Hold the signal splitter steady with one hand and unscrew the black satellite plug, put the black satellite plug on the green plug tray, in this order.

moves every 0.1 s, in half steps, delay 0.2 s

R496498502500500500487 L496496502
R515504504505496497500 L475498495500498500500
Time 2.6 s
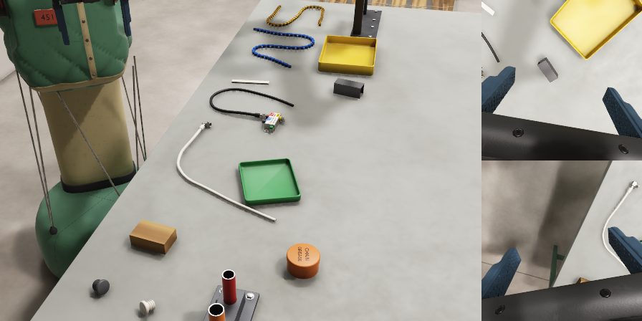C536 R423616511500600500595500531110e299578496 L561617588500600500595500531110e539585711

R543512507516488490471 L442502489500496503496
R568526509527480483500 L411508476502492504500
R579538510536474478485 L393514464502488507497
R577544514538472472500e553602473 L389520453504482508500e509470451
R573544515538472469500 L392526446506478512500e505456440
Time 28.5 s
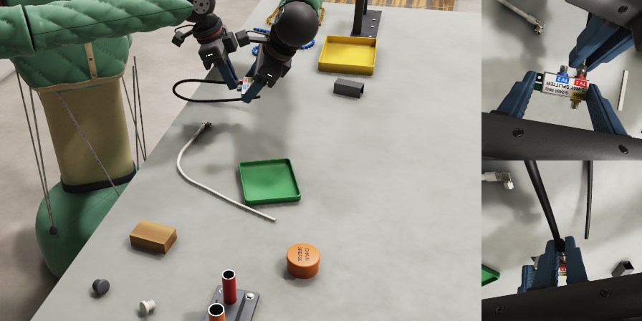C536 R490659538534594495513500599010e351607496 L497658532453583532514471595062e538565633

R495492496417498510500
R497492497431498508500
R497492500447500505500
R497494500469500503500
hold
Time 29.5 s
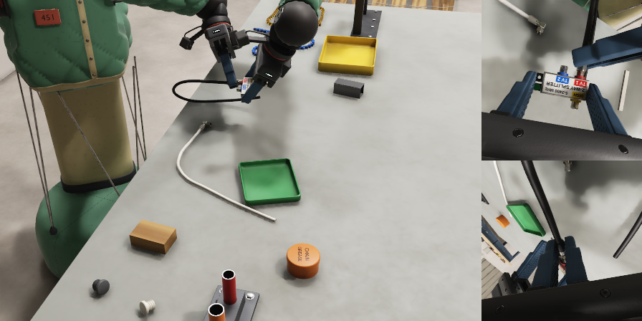C536 R490658537525568431510569572010e373573518 L497658532454583531513472595062e538565633

hold
hold
R496496502506500499500
R495498503529500496500
R496500505558500493500
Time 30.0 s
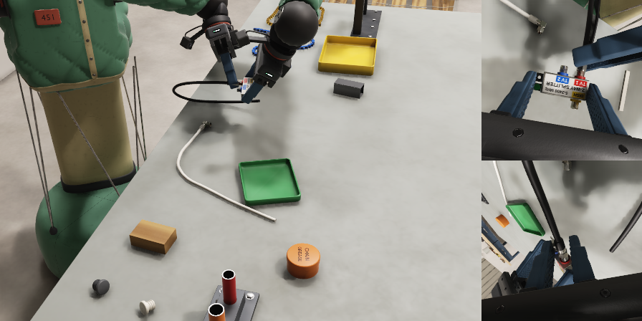C536 R490658537525568431509569572020e373573518 L497658532454583531513472595062e538565633

R495502503587500488500
R495502506607500486500 L497496500
R496500507611500487500
R500496510608498488500
R501496511602498485500
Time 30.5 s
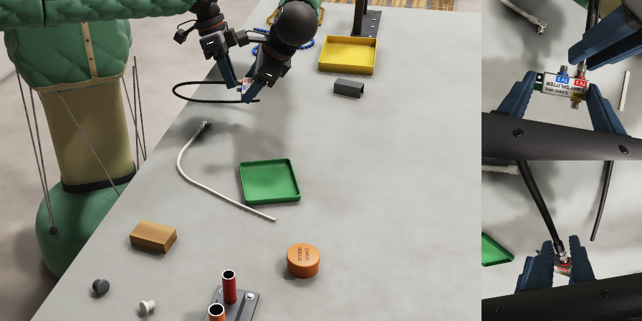C536 R489658538532594486513510599020e356593501 L497658532454583531513472595062e538565633

R500494510599500486500 L499496504
R499494507598500487500e474686497
R501492506595500487500
R501492506593500488500
R499494504581500489500e507668539
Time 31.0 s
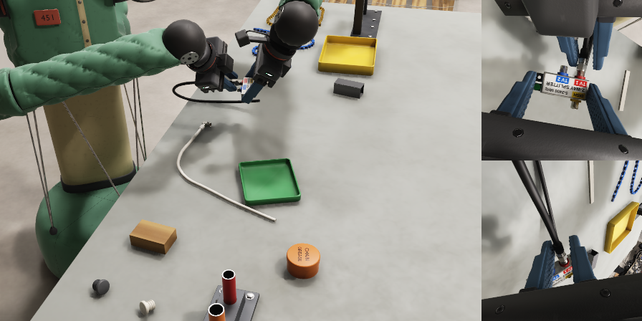C536 R490658540542567561509430570020e343638492 L497658532454583531513472595062e538565633

R500494503566500492480
R500492503538500495500
R499496502515500497500
hold
R499496502497500500500
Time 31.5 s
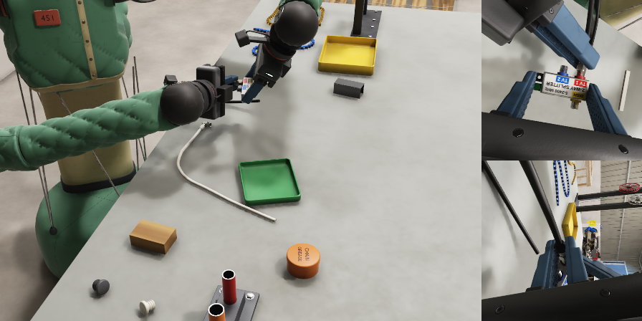C536 R490657540546524586504403525011e342672499 L497658532454583531513472595062e538565633

R499498502480500502500 L497496500
R499498502461500504500
R497500500441500506500
R497500500427500507500e513354472
R496500499418500508500
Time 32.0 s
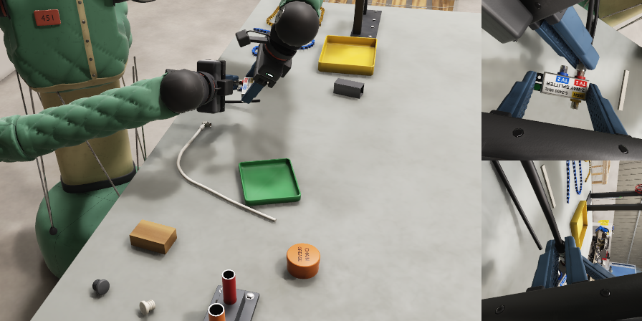C536 R490657540545539580506409541010e342665497 L497658532453583531514472595062e538565633

R497500497414498510500
R497500497417498510500
R498498496417500510500
R497498495417500510500
R495496496417498510500
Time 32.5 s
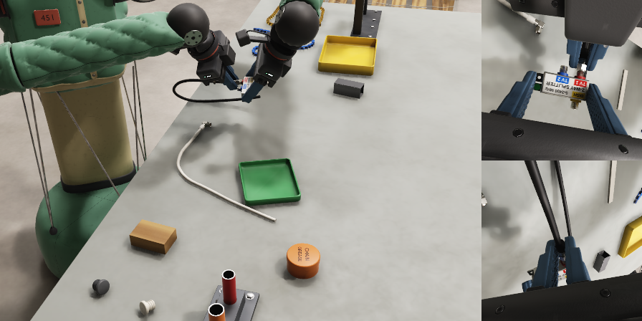C536 R490658539539586534512459590010e345625492 L497657532453582532514471595062e538565633

R497496497418498508500e564364557
R497494497417498510500
R497494497417500510500
R497492497420500510500
R497492497432498507500
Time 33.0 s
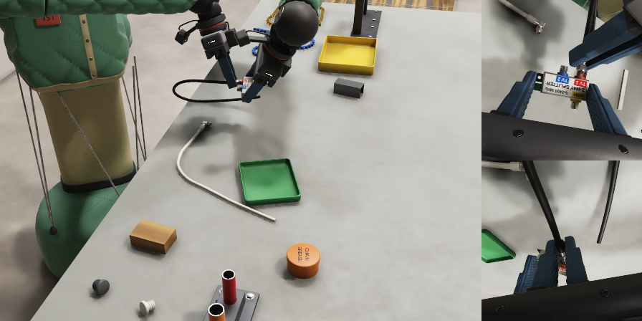C536 R490658538530589467513531594010e358586504 L497657532454583532514471595062e538565633

R497492500452498505510
R497494500475498503500
L496498499
R496498499499500502500
R496498502503500500500
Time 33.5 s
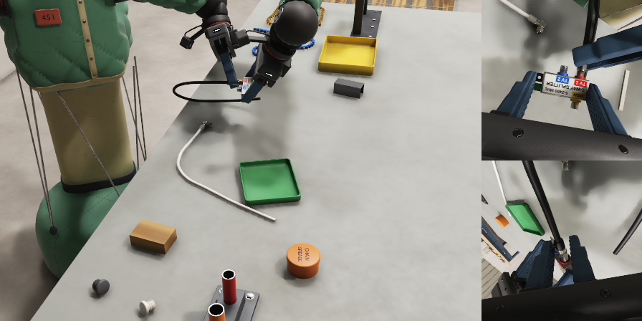C536 R490658537526568432510569572020e373568521 L497658532454583531513472595062e537565632

R493498505527500496500
R492500506555500493500
R492502504586500490500
R495502506605500488500
R498500506609500486500
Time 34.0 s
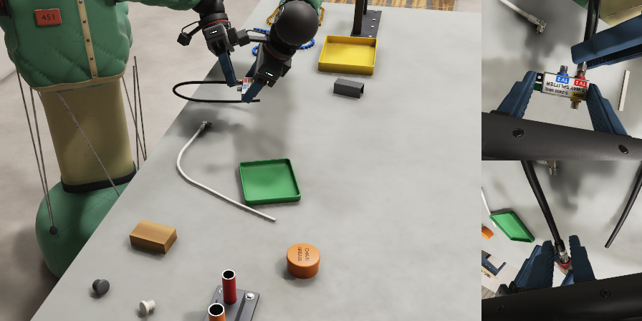C536 R489658538528582450511549586020e367573515 L497658532454583531513472595062e538565633

R500498510605500488500
R501496511598498487500
R501494511598498487500e460688467 L501496506
R500494510595500487500e473682486
R499492507595500487500
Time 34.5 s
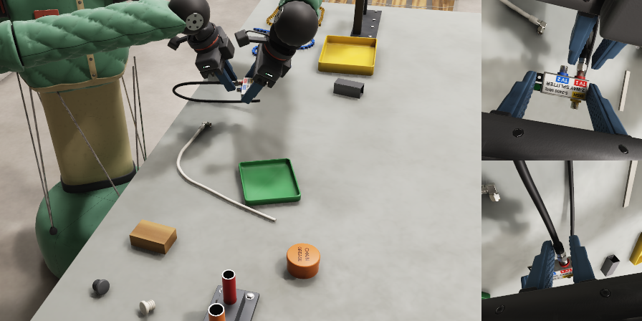C536 R489658539537589525512468594020e346613493 L497658532454583531513472595062e538565633

R498494506593500488500
R499490504586500490500 L497492500
R498494506573500490480
R497492503546500494500
hold
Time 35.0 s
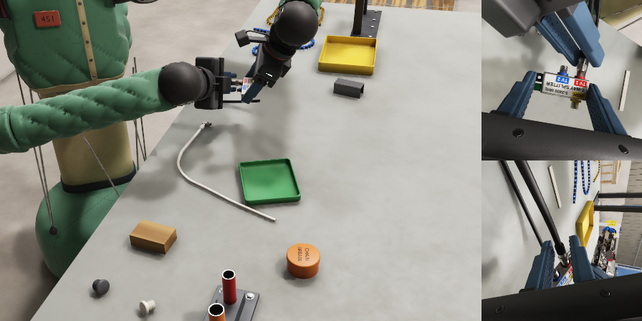C536 R489657540545536582505408538020e340658494 L497658532454583531513472595062e538565633

hold
R499496502501500498500
L497498500
hold
R497496500
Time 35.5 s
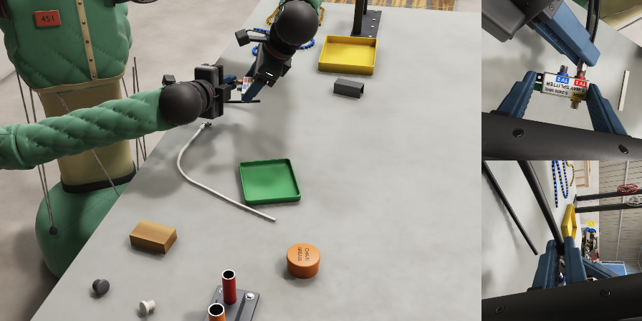C536 R489657541546523586503403524009e340670498 L497657532454583531513472595062e538565633

hold
R497496503501500498510
Re507498504
hold
hold
hold
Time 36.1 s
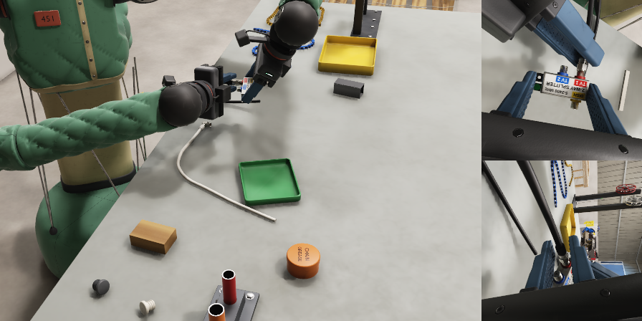C536 R489657541546522586503403523019e340671498 L497658532454583531513472595062e538565633

hold
R500496500
hold
R500496500500500500481
hold
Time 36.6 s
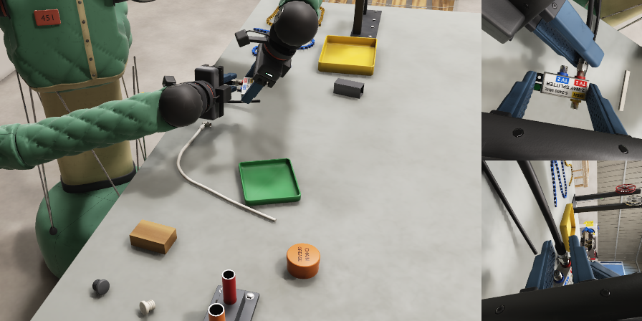C536 R489657541546522586503403523019e340670498 L497658532454583531513472595062e538565633

hold
hold
hold
hold
R496498502480500502500
R496500502458500504500
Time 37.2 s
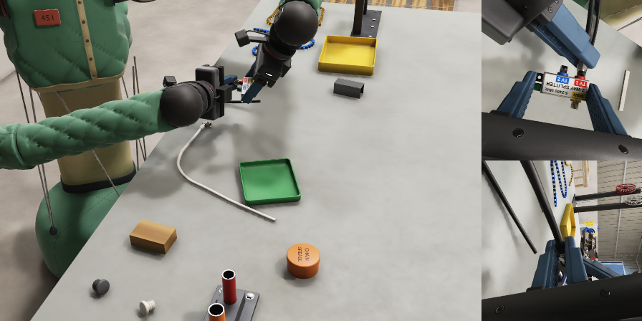C536 R490657540546522586503403523010e341670498 L497658532454583531513472595062e538565633

R497498500438500506500
R497500500427500507500
R496500499423500509500
R497500497420500510500e527338496 Le498504483
R497498497420498510500
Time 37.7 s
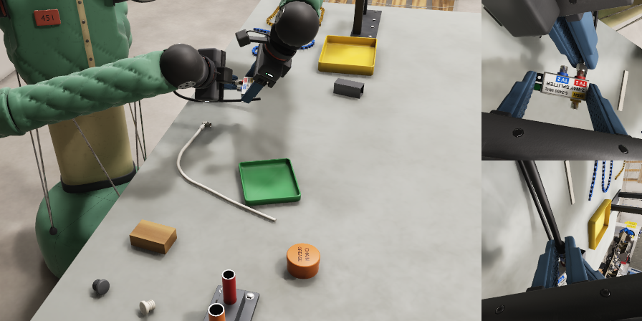C536 R490658540544560567508423564010e341647492 L497657532453582532514471595062e538565633

R495496496420498510500
R495496496421498508500 L497498500
R497496497421500508500e556354548
R497496497420500510500
R497494497420500510500
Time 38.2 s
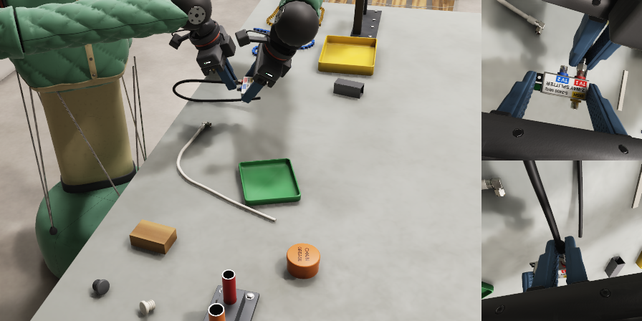C536 R489659539536593510513484598010e347606495 L497657532453583532514471595062e538565633

R497494497423498509500
R496492499426498509500
R496492499431500508500
R496492499435500507500
R496492502448500507500
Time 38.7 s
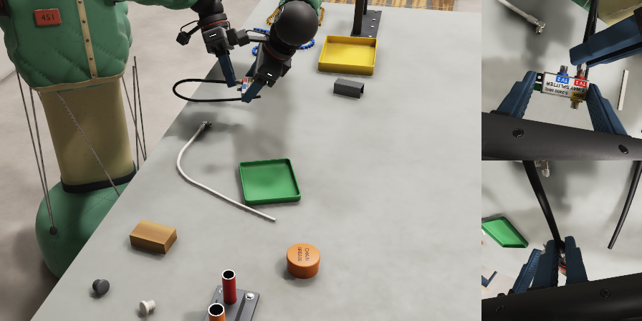C536 R489658537528581448511551585010e364572513 L497657532454583532514471595062e537565632

R495494503457500506500
R492494504468500505500
R488496506476500501500
R481496505487500500500
R474498507
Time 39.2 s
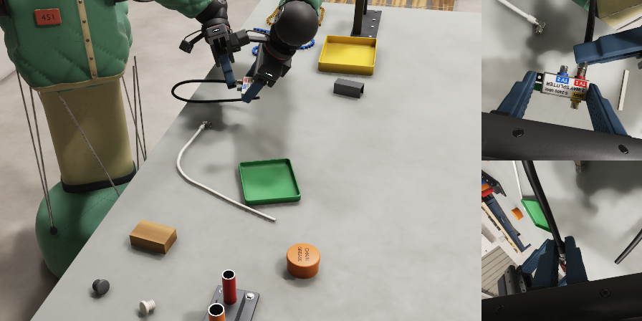C536 R488657536524556421508580559010e379559531 L497658532454583531514472595062e537565632

R468498505
R468498505
R476498504
hold
hold
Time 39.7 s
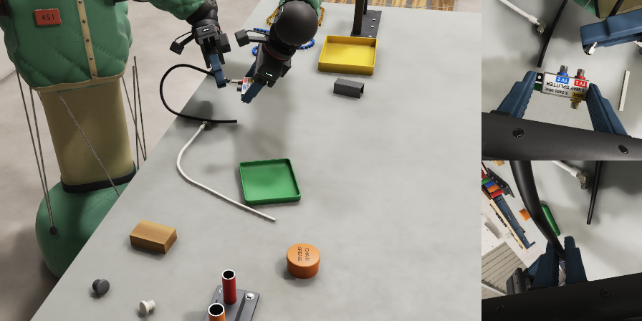C536 R482657538524553419508583556009e377556532 L497658532454583531513472595062e537565633

hold
hold
hold
hold
hold
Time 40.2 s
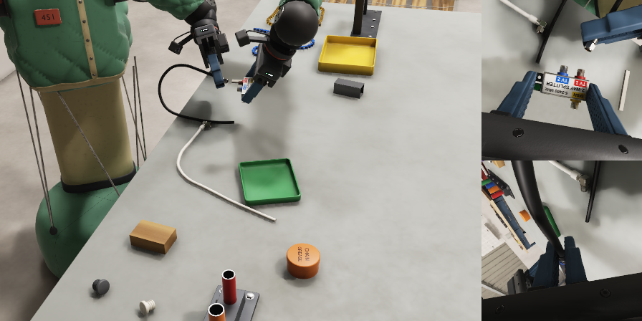C536 R482657538524553419508583556009e377556532 L497658532454583531513472595062e538565633

hold
hold
hold
hold
hold
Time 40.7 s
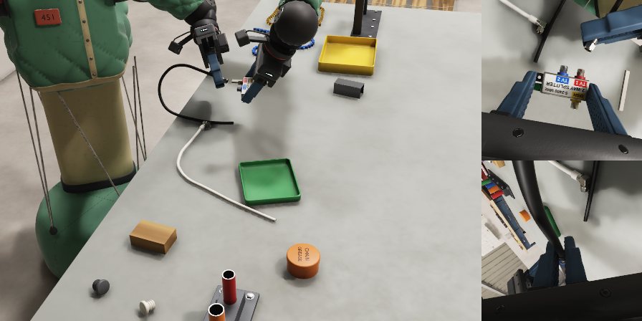C536 R482657538524553419508583556009e377556532 L497658532454583531513472595062e538565633

hold
hold
hold
hold
hold
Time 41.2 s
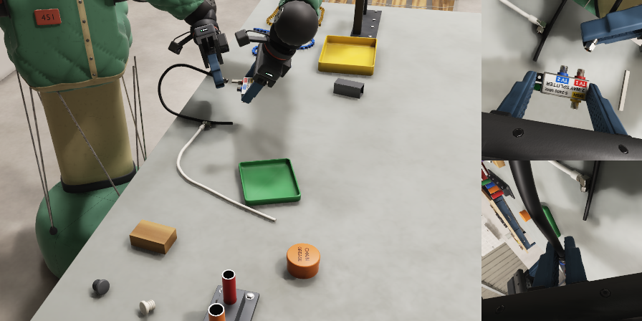C536 R482657538524553419508583556009e377556532 L497658532454583531513472595062e538565633

hold
hold
hold
hold
hold
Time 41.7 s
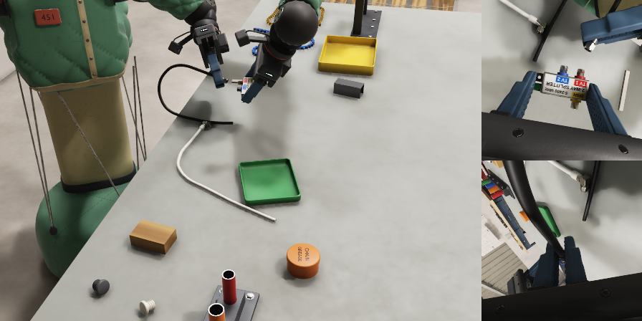C536 R482657538524553419508583556009e377556532 L497658532454583531513472595062e538565633

hold
hold
hold
hold
hold
